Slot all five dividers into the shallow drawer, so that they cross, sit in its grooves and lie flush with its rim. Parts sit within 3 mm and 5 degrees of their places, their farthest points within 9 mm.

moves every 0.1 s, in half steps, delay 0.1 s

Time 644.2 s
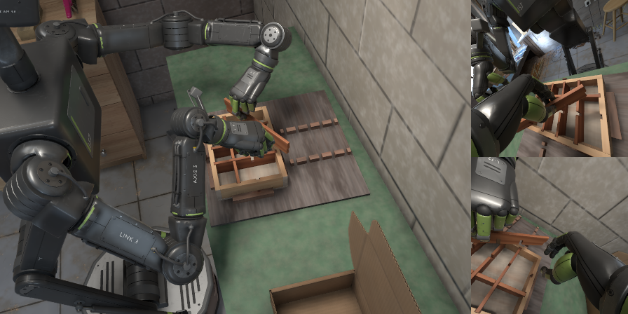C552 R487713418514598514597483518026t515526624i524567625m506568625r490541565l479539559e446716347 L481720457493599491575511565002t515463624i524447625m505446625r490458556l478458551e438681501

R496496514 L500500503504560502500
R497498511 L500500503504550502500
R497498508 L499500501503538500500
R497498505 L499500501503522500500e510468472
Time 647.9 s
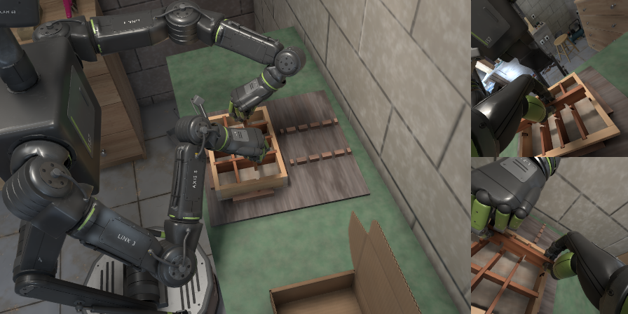C552 R487724422513598515597485519002t515536624i523554625m506553625r490540559l479540553e440720347 L481724457486599501597513521002t514463624i522447626m505446625r490458556l478458551e447665487

R499530501 L497528500500498500500e501520489
R499526501r500501499l500501499 L497524500
R499524501 L496526498500500500500t502478491i499513494
R497524500 L497522500
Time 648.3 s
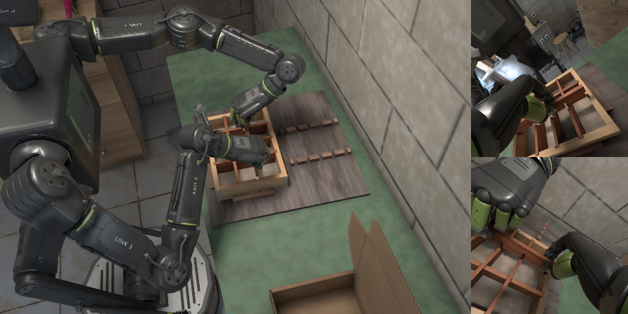C552 R487731423512598515597485520002t515536624i523554625m506553625r490542557l479541552e438722345 L481731457486599501597513522002t514463624i522447626m505446625r490458556l478458551e447669485

R497520500 L497518500
R499516501 L497516500
R500510500 L497510500
hold
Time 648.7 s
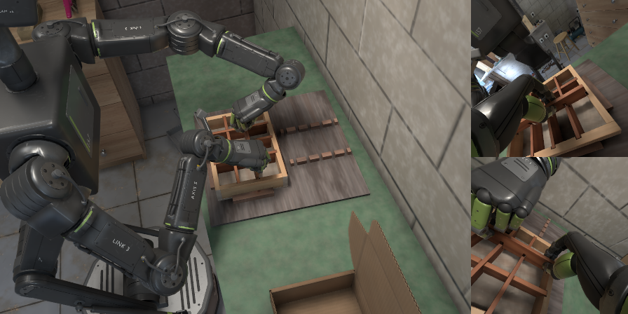C552 R487735423513598515597484520002t515537624i523554625m506553625r490542556l478541551e436723344 L481735457486599501597513521002t514463624i524447625m505446625r490458556l478458551e447671484

hold
hold
hold
R497500500t503524490i498487494m499488494r499501499 L497500500t502476490i497514494
R497502500500500497500t503525489i497486494m499487493e504502496 L499502501500500497500t502474489i497515493m500511494
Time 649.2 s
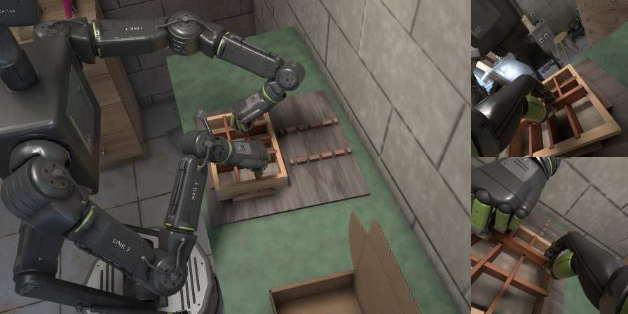C552 R487735423512598515597485520002t515536624i523554625m506553625r490542556l478541551e436723344 L481735457486599501597513521002t514464624i524447625m505446625r490458556l478458551e447672484

R496504501500502494500e500502494 L497504500500502494500
R497506500500502494500t503526489e496504496 L499506501502502493500
R499508501 L499508501
R500510500 L499510501500502497500
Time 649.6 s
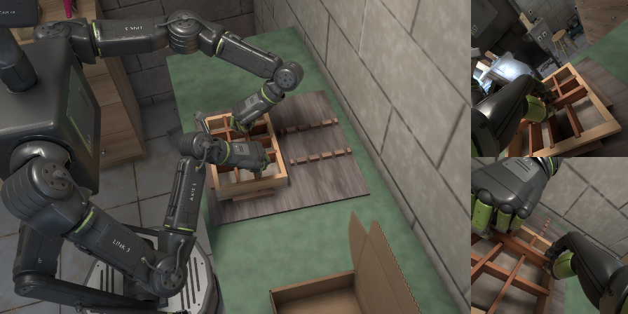C552 R487736423515598515596482519002t514537624i522554625m504553625r490543556l478541551e435724343 L481736457489599501597510521001t515464624i527448625m505447624r490458556l478458551e446671485

R500510500 L498512504
R500512500 L497514503t502473488m500509495
R499514499 L497514503
R499514499 L497518503
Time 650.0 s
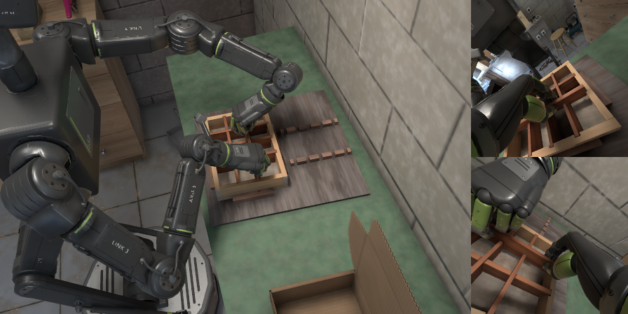C552 R487738423516598516596482519002t514537624i522554625m504553625r490543556l478541551e435724342 L481737457491600501597509521001t515464624i528448625m505447624r490458556l478458551e446672485

R500512500 L500516503i492515493m500509496
R499512499 L500514503
R499514499 L497514503
R500514500 L497516503
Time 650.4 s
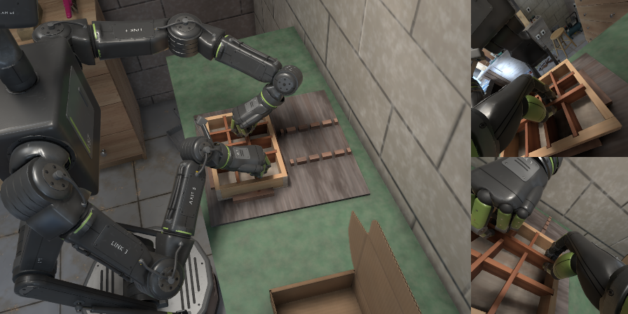C552 R487740423516598516596481519002t514537624i522554625m504553625r490543556l478541551e434725342 L481740457490600501597509521001t516464624i526447625m507447625r490458556l478458551e446674484

R499512499 L499514501
R499514499 L499512501500500500500
R499514499 L499514501
R499514499 L499514501
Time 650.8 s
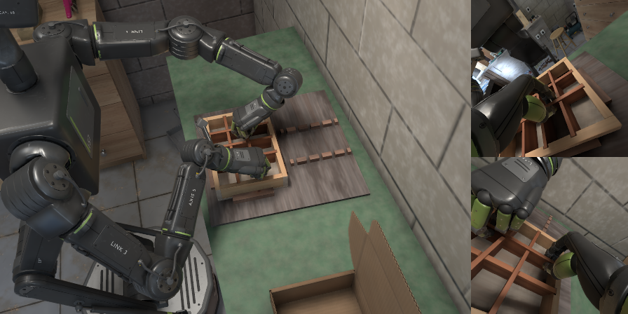C552 R487742423516598516596482519002t514537624i522554625m504553625r490543556l478541551e433725342 L481742457490600501597509521001t515464624i526447625m508447625r490458556l478458551e446675484

R499518499t503525489i498485493 L499518501
hold
R500516497499500501500
Lt503474488i495513494m497511493
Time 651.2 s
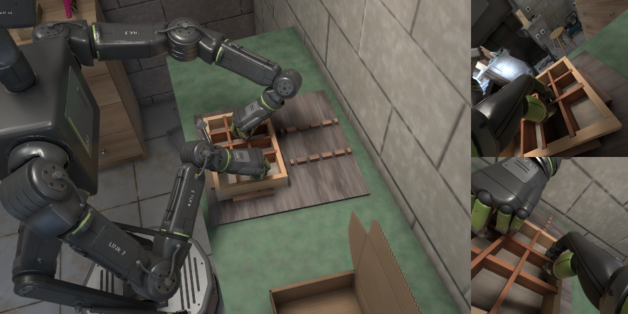C552 R487743423516597516596481519002t514537624i521554625m504553625r490543556l478541551e432726342 L481743457491600501597509521001t516463624i526447625m508447625r490458556l478458551e446676483

R500516497
Rt502519493i499488495m501489495 Lt502480492i496510496m499509495
R500512497t500507498i500496499m501496499 L499510499t501493498i499504499m502504499
R500508497t500499500i500501500m500501500 L499504499t501501500i501499500m502500501e501496499
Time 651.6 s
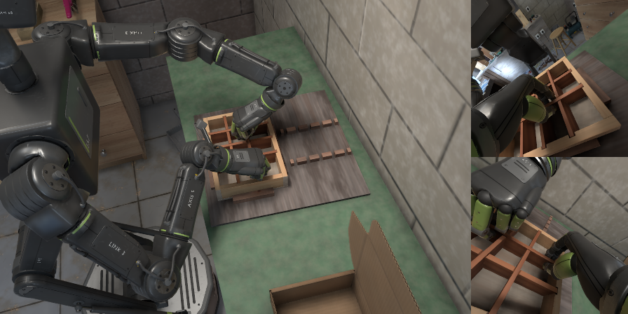C552 R487743423517597516596480519002t514537624i521554625m505553625r490543556l478541551e432726341 L481743457491600501597509521002t515463623i525447625m506446624r490458556l478458551e446676483

R500504500t500497500i500503500m499503500 L497500500t500503500i501497499m501497500
R499500499t500495500i500505500m499505500 L499498501t500505500i501495500m501495500
R499494499t500483500i500519500m499519500r500498504l500499502 L499492501t500517500i501481499m501481499r500500503l500502504
R497484500t501470499i500524500m500527500r500499504l501498505 L496484501t500528500i499471499m500474500r500501504l500501503
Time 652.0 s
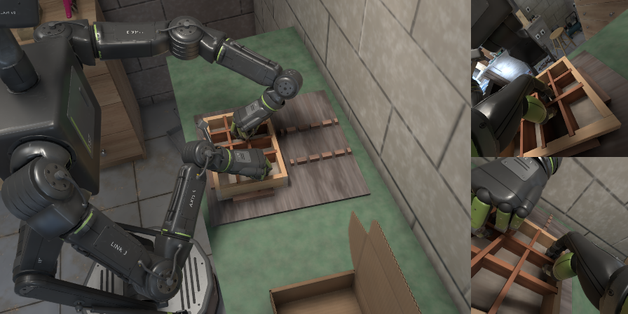C552 R487743423515598515596482519010t514532624i521558625m504557625r490543556l478541551e432726342 L481743457490600501597509520010t515467624i526442625m508442625r490458556l478458551e446675483

R497464500t501473500i501527500m501529500r500498507l500499504 L494464500t500527501i498471500m499474501r500502507l501502506
R495444497504500499500t500484500i502519500m502519500 L494446505500494503500t499517500m499481500r500501504l501501503
R490432480520496498500t500494500m502509500r500500504l500500502 L487440522498478510500m499490500r500500504l500500502
R484432458537490499500t500499500r500500502e479488419 L479444540495460518500i499498500r500500502l500500502
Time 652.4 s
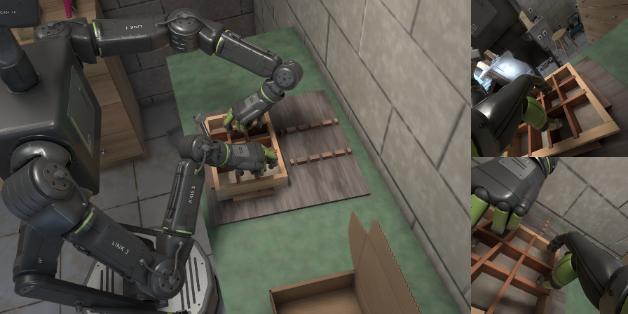C552 R486735422516597519596480519068t515505624i523587626m505588625r490540563l478540556e434724342 L480735458489599501596511524068t515495624i525412625m507413625r490459562l479461556e446671486

R479440441550486499500r500500502 L472454549493448522500r500500502e481494565
R476450433558486496500r500500502l501500502 L470464551493444525500r500500502e471500569
R474454432561486496500 L470470554490444525500r500500502l500500502e460506573
R477458435558484496500 L469472555487444522500
